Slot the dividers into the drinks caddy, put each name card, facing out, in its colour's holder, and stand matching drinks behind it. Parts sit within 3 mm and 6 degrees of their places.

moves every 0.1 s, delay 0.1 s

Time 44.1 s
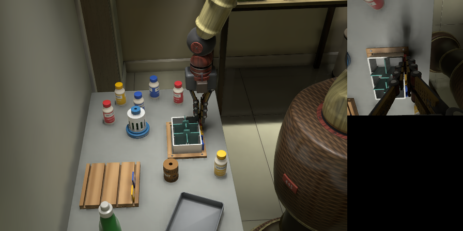C541 R518710488501600500600499504003e561547469

R501498500
R501498500
hold
hold
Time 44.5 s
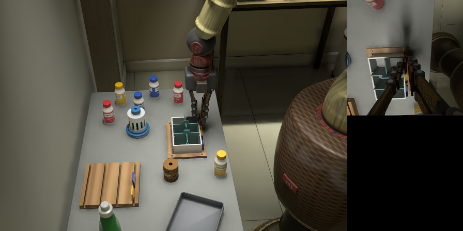C541 R518710488501600500600499504013e561547469

hold
R501490499
R500481498
R496475494
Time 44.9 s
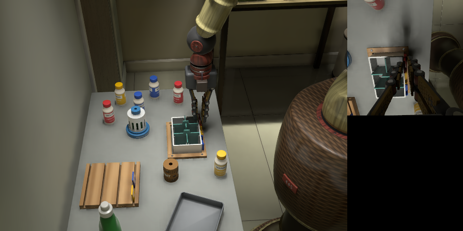C541 R518707488501600500600499504013e562546468

R490476487
R480482476
R472491467
R467497461
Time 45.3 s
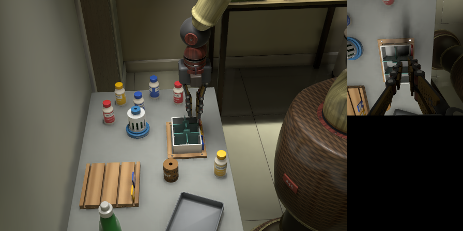C541 R511699480501600500600499504013e565541463

R464499458499501500509
R464499458499501500500
R465500458
R465500457
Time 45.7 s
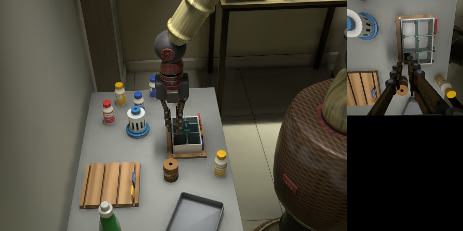C541 R495699462502600501600498503013e556545454

R464500457
R464500458499500500500
R465501459
R468504462
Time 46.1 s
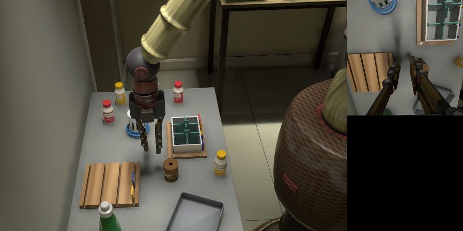C541 R479700444503600501600497503022e547550445

R473508467499501501500
R481511477
R490512488
R497508495
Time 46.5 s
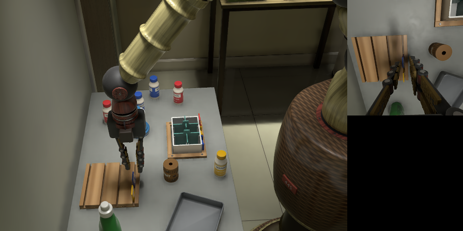C541 R468704432503600500600497503022e539557438

hold
hold
hold
R501503500500500499500
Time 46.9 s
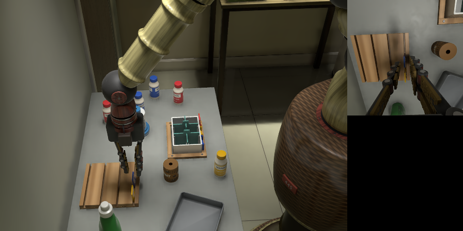C541 R467706431502600500600498502022e537559437

R501509500
R501513500500500499500
R501514500
R501512501
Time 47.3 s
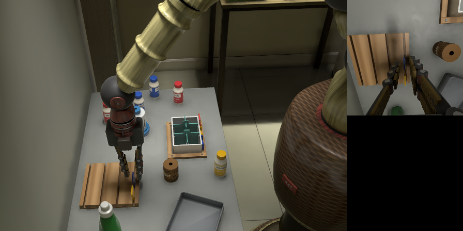C541 R467711431504600500600496502022e535562437

R502509500
R502504500500500500497
hold
R501498500500500501497
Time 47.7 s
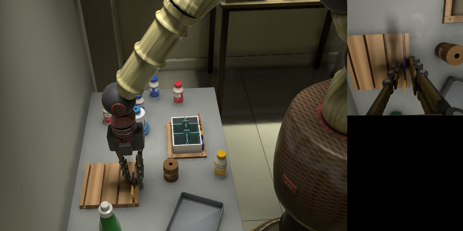C541 R467715431505600500600495502022e533565437

R501498499500500501478
hold
hold
hold
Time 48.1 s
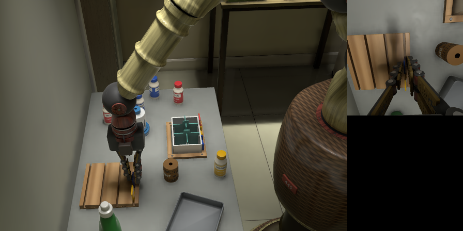C541 R467715431504600500600496502008e533565437

hold
hold
hold
hold
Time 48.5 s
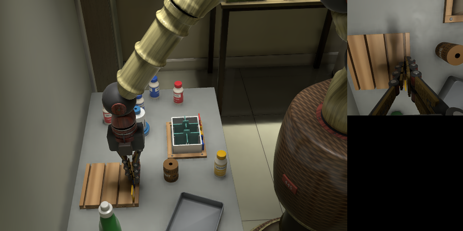C541 R467715431504600500600496502004e533565437

hold
hold
R501490500
R502481500
R503471501
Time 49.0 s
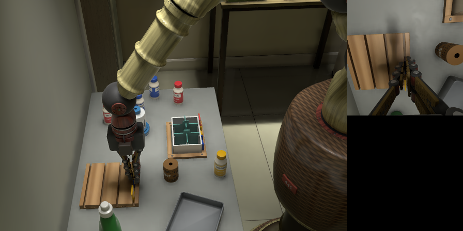C541 R467713431504600500600496502003e534564437

R506466503
R512464507
R519468512
R529477519
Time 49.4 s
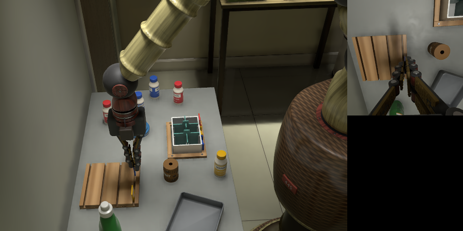C541 R470698433503600500600497502003e544552440

R538487525501499500500
R543496529
R544500529
R545502530500500500500
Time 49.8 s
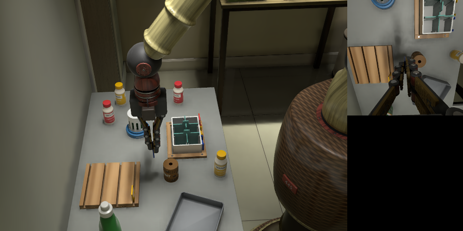C541 R484694443502600500600498503003e553546444

R545502530500500501500
R545503530
R544504529501499500500
R540507526501499500500
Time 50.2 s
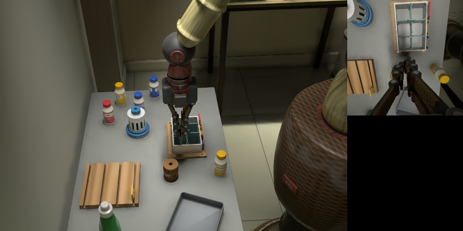C541 R504696456501600499600499503003e563540450

R534511522
R522514515501500500500
R510514507
R504508502
